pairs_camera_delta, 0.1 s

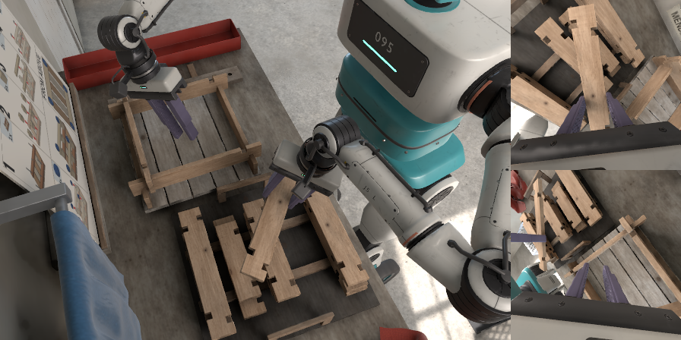R -160 -85 927, 34 64 69, -84 -12 52, 34. L 53 57 890, -31 43 85, -90 -42 -11, 49. Base. Camera 1709, 1 -54 -84

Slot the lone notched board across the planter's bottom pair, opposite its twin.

R: position x=+32 y=+6 z=-11 rotation rx=-3.1 ry=+10.9 rz=+6.6 | L: position x=-12 y=-17 z=+1 rotation rx=+2.9 ry=+1.8 rz=+13.8 grip=-10 | base forward=+0 left=+0 turn_left=+0.0
